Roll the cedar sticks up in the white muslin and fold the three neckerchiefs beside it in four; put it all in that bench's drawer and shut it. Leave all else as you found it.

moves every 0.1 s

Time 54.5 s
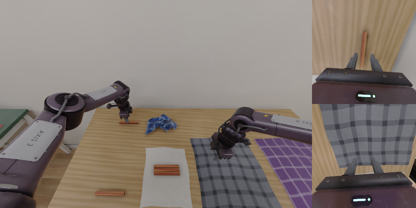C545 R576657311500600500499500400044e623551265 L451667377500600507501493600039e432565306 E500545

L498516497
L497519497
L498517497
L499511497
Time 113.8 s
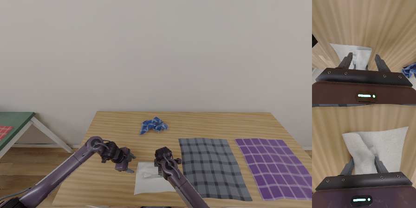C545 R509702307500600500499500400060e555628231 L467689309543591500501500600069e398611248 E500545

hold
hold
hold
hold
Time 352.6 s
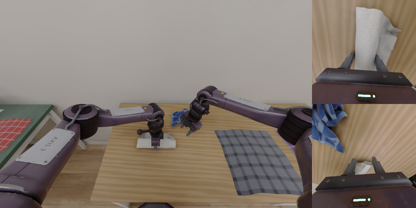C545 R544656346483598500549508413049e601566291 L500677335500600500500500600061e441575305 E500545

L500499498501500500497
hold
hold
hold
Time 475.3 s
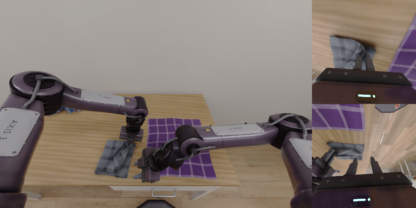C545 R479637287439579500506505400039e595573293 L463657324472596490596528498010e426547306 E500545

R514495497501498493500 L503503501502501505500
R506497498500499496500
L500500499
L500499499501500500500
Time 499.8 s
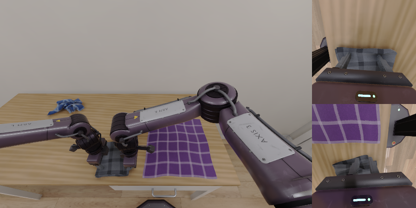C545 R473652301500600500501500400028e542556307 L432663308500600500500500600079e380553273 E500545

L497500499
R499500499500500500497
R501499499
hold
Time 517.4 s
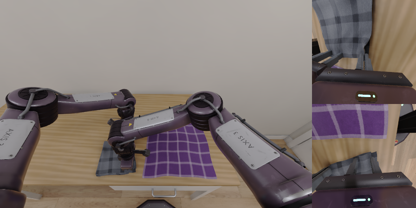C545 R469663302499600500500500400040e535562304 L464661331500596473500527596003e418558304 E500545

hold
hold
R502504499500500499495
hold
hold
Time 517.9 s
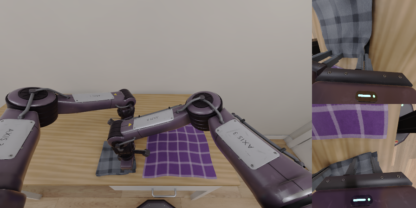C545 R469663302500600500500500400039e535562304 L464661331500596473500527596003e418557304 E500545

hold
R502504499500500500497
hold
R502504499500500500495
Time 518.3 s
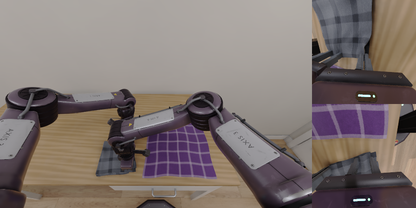C545 R469663302499600500500500400030e535562304 L464661331500596473500527596003e418557304 E500545

hold
R502504499500500499497
hold
R502504499500500499495
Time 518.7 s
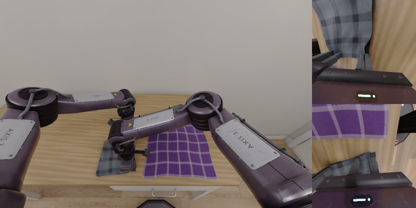C545 R469663302500600500500500400025e535562304 L464661331500596473500527596003e418558304 E500545

R502504500
R502504500500501500495
hold
hold
hold
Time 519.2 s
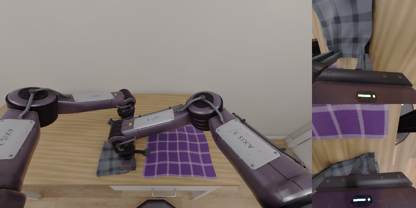C545 R469663303499600500500500400022e536563304 L464661331500596473500527596003e418558304 E500545

R502504499500500499495
hold
R502504499500500500496
hold
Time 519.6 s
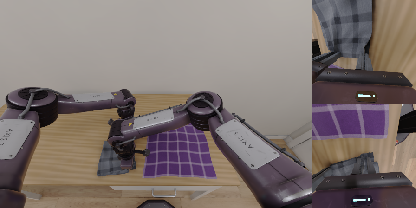C545 R469663303499600500500500400016e536562304 L464661331500596472500528596003e418558304 E500545

R502504499500500499495
hold
R502504499500500500496
hold
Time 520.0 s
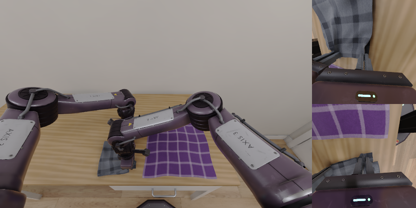C545 R469663303500600501500501400010e536562304 L464661331500596472500528596003e418558304 E500545

hold
hold
R502504498499500499497
R502504498499500499505
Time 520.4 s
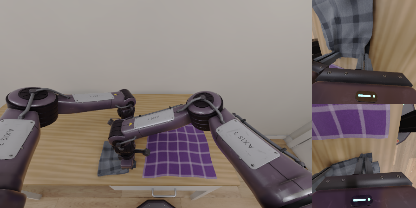C545 R469663303499600500500500400007e536562304 L464661331500596472500528596003e418558304 E500545

R502504498500500499505
hold
L500499501
hold
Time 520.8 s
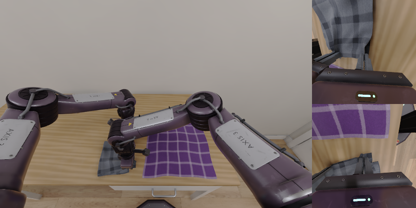C545 R469663304500600501500501400005e535562304 L464661330500596472500528596003e418558304 E500545

R502504497499500500505
hold
R502504496499500499505
hold
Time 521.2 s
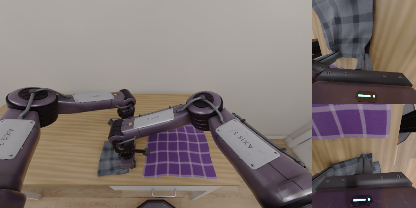C545 R469663304500600501499501400003e535562304 L464661330500596472500528596003e418558304 E500545

hold
hold
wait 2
R501500497 L500498501
R500496497 L499497500
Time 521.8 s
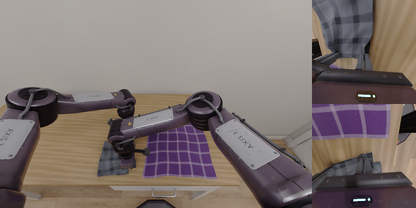C545 R469663304500600501499501400003e535562304 L464661330500596472500528596003e418558304 E500545

R498492497 L498495499
R496488498499500501500 L498492498
R495484498 L497488498e498490500
R494482498500500502500 L496484497e498483500
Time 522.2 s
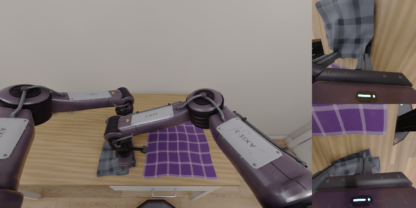C545 R466657303499600500500500400003e535560304 L462657330500596473500527596003e416555303 E500545

R493482498500500503505 L495482498e498482499
R493482499500500503500 L495482498e498486498
R494484499500500502500 L496485498
R495487499 L497488498
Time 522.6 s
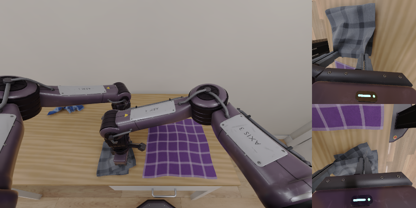C545 R463650303496600500500500400003e536556305 L460650329500596473500527596003e414548302 E500545

R498494498500500501500 L499493498
R500498498
hold
hold
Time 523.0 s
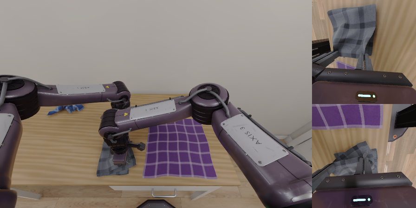C545 R463649303495600500500500400003e536556305 L460649329500596473500527596003e413547301 E500545

hold
hold
R503504500500499499500 L502503499499500500500
R505510502500498499500 L503506500
R506514503500497498500 L504509500499500501500
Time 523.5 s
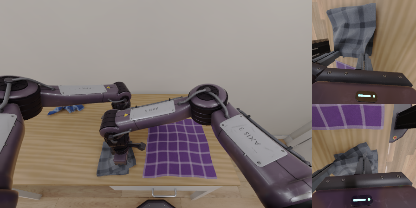C545 R464651304496600500501500400003e536557305 L460650330500596472500528596003e414548302 E500545

R508515504501497498500e494503499 L504511500499500501500
R507515504501497498500 L504510500498500500500
R507514503500496498500 L504508500
R506512501500496499500 L502505500
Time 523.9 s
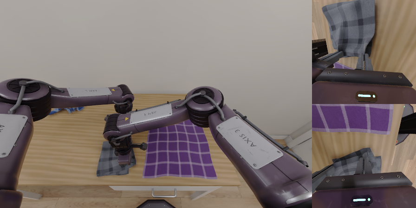C545 R466658306500600500506500400003e534558304 L462655330500595469500531595003e418551304 E500545

R505509500501497500500 L501502500500500500500
R504507499501498500500
R503506499500498500500 L501500498
R503505499500498500500
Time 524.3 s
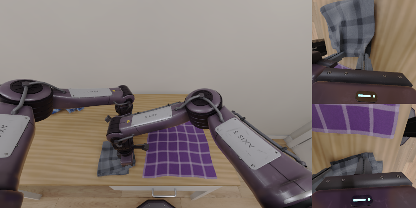C545 R468661306500600500510500400003e534560304 L462655330500595469500531595003e418552304 E500545

R503504499500498500510
R502502499500499500505 L501499499
R502501497500500500509
R502501496
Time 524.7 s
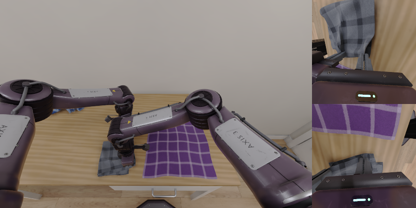C545 R468663306500600500512500401003e534561304 L462656330500595469500531595003e418552304 E500545

R502501496500500500515
R502501496
R501501496500500500509
R501501495
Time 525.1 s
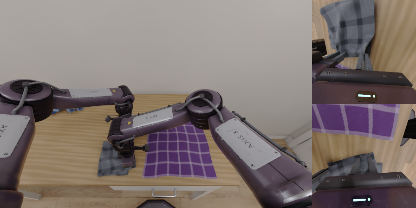C545 R468663305499600500512500401024e535561304 L462656330500595469500531595003e418552304 E500545

R501501495500500499507
R502501495
R502501496500500500506
R502501496
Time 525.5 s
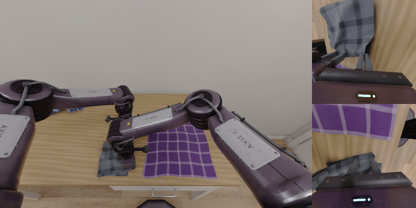C545 R468663303500600500512500401036e535561304 L462656330500595469500531595003e418552304 E500545

R501501496
hold
R501500497
R502498497500502500500
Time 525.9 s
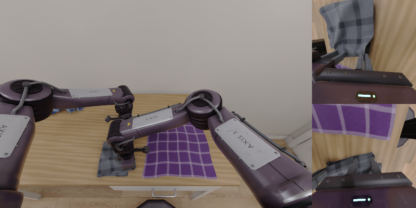C545 R468663303500600500512500401036e534561304 L462656330500595469500531595003e418552304 E500545

R502496497500504500500
R502493498500505500500
R502490498500505500500
R502490498500506500500
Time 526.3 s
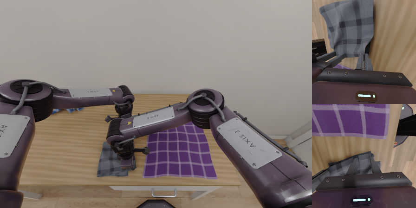C545 R469660302500600500506500400036e536560304 L462656330500595469500531595003e418552304 E500545

R502491497500507500500
R502492498500508500500
R502493499500510500503
R502496499500514500500
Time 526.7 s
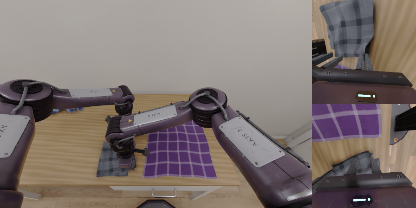C545 R469657302500600500492500400036e537560305 L462656330500595469500531595003e418552304 E500545

R502498498500516500500
R502499499500517500500e501502500
R501499499500517500500
R501499499500517500500
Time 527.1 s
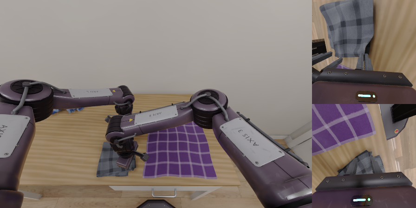C545 R470656302500600500467500406039e538561305 L462656330500595469500531595003e418552304 E500545

R502500498500518500500
R502499499500518500500e500500500
R502499499500517500500e498494500
R502499499500517500500
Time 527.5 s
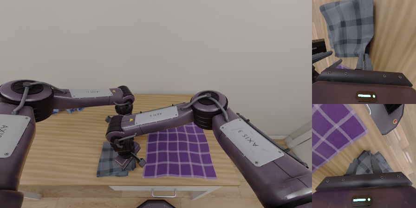C545 R470657301500600500442500418039e538562305 L462656330500595469500531595003e418552304 E500545

R502499499500517500500
R502499499501517500500
R502500499500517500500
R502499499500517500500
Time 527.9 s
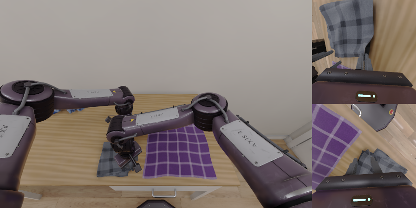C545 R470657301500600500423500437039e539564305 L462657330500595469500531595003e419552304 E500545

R502499499500517501500e502502501
R502499499500516501500
R502499499500514500500
R501499499500510500500
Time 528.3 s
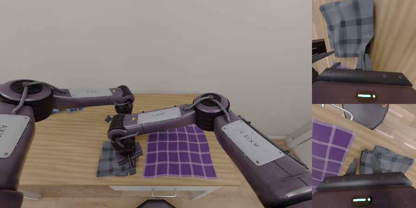C545 R471656301500600500410500457039e540565305 L462656330500595469500531595003e418552304 E500545

R501500499500506500500
R501499499
hold
hold
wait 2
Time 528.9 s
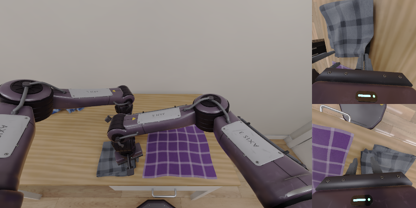C545 R471656301500600500407500462039e541565305 L462656330500595469500531595003e418552304 E500545

R501500499501498500500
R501500499501495500503
R501500498500490500500 L501500498499500500500
R501500498500486500500
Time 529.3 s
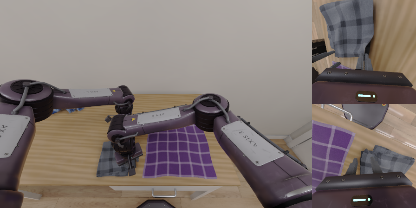C545 R471656301500600500411500455043e540565305 L462656330500595469500531595003e419552304 E500545

R501500499501484500500 L501500498499500500500
R501501499501482500500 L500500498498500500500
R501501498500481500500 L500500498
R501500498500482500503 L501500498499500500500
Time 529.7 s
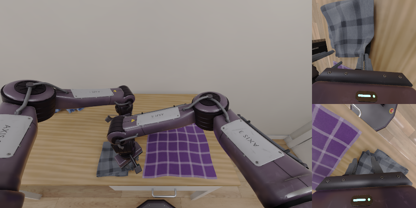C545 R471657301500600501424501435042e540563305 L462656330500594467500533594003e420552304 E500545

R501500499501482499500 L501500498499500501500
R501501498501482500500 L501500498499500501500
R500501498501482500500e497492500 L501500498499500500500
R501500499501482500503 L501501498498500500500
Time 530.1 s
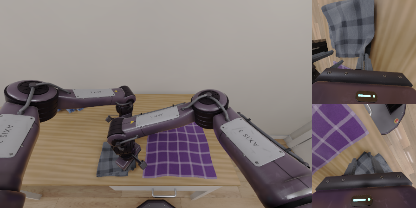C545 R471657301500600502448502414045e538561305 L462657329500594465500535594003e421553305 E500545

R501500498500482500500
R501500499500482500500 L501500498499500500500
R501501499501482500500 L500500498499500500500
R500501498501482500503 L500500497499500500500
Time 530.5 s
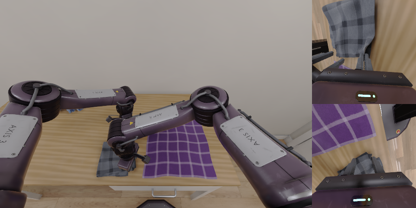C545 R471658301500600503474502403048e538558305 L462657329500593463500537593003e422554305 E500545

R500500498500482499500 L501500497499500500500
R501500498500482499500 L501500498499500500500
R501501499501482500500 L501500498498500500500
R501501498501483501500e498492500
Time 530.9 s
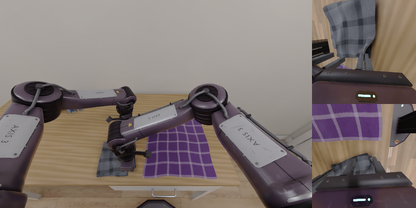C545 R471659300500600503502503400051e536556305 L462658329500592461500539592003e423554305 E500545

R501500498501483500500 L501500498499500500500
R501500498500484500503 L501500498499500500500
R500500499500489500500
R501500500501494500500
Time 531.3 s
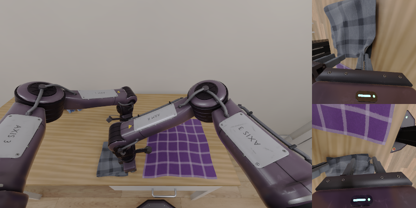C545 R471659300499600503525504403051e535554305 L462658329500591460500540591003e424555306 E500545

R501503499500497500500
R501507499500499500500
R501508499
R501507499e502511500
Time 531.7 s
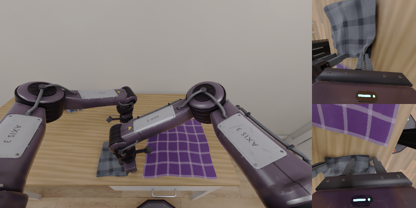C545 R471662300499600504528504404054e535555304 L462658329500591460500540591003e424555306 E500545

R501506499e502513500
R501505499e503511500
R501503499500500500497
R502503499
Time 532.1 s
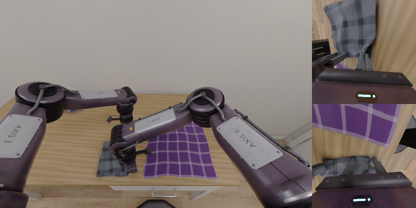C545 R470664300499600504527504404054e535559305 L462658329500591460500540591003e424555306 E500545

L500500499
hold
R502503498
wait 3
R501503499499500500496
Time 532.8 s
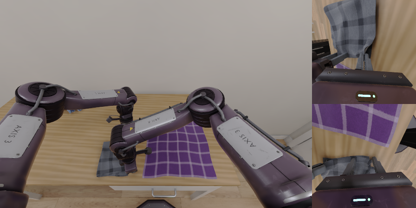C545 R470664300498600504527505404051e536559305 L462658329500591460500540591003e424555306 E500545

R501503500500500500500
R501503502500500499495
R501503503500500499500
R501503502500500500495
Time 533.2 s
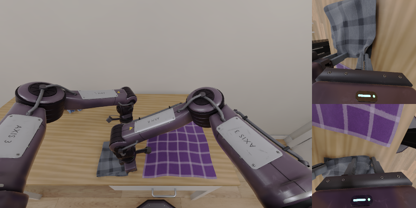C545 R470664301499600505528505404046e535559305 L462658329500592460500540592003e424555306 E500545

R501503502500500500495
R501503502500500500495
R501503502
R501503502500500499495
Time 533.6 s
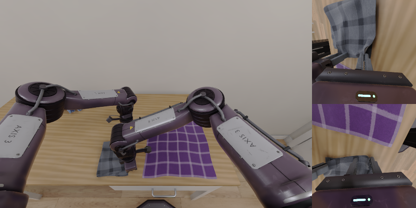C545 R470664302498600505528506404038e536559305 L462658329500591460500540591003e424555306 E500545

R501503502
R501503502501500500495
hold
R501503501500500500495
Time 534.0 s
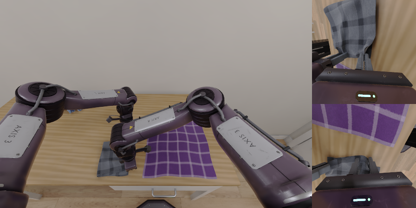C545 R469664304498600507528507404028e535559305 L462658329500591460500540591003e424555306 E500545

R501503503
R501503501500500499495
R501504501
R502504500500500500495
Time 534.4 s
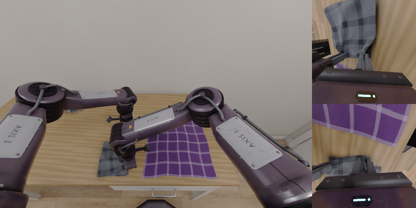C545 R469664305498600507528508404018e535559305 L462658329500591460500540591003e424555306 E500545

hold
R502504498499501499495
hold
hold
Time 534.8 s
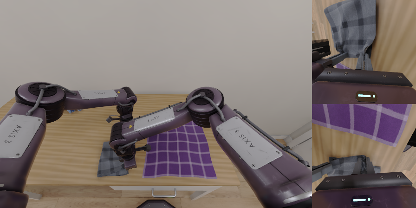C545 R469664305498600507527508404013e535559305 L462658329500591460500540591003e424555306 E500545

hold
R502504499500500500496
hold
hold
R501500498499500499500 L500498499
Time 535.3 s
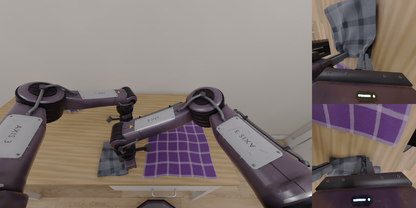C545 R469663305497600507527508404011e535559305 L462658329500591460500540591003e424555306 E500545

R500497498 L500497499
R499492499499500499497 L500496499
R498487499498501500500 L500494498
R496484498498503501497 L499490498e501491501
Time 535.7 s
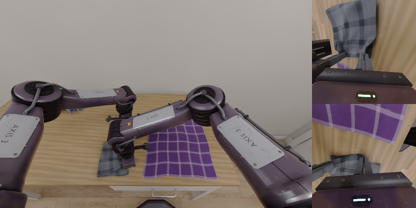C545 R468659304498600505526505404004e535557304 L461656328500591460500540591003e423554305 E500545

R494482498499505501500 L498486499501500500500e500484500
R492480498499506502500 L497485499502500500500e497486498
R491480497499506502505 L497485498e495490498
R492483498499506502500 L497487498501500500500
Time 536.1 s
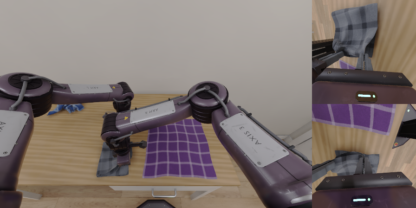C545 R464651304496600504517504402003e535554305 L460650328500592462500538592003e420547304 E500545

R494487498500505502500 L499490499
R498493499 L500494499
hold
hold
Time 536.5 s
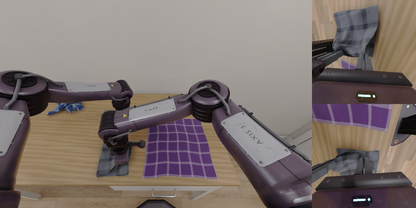C545 R463648304495600504514505401004e535553304 L459648328500592462500538592003e419546304 E500545

L501499499501500501500
hold
R501499499 L501499499500500500500
hold
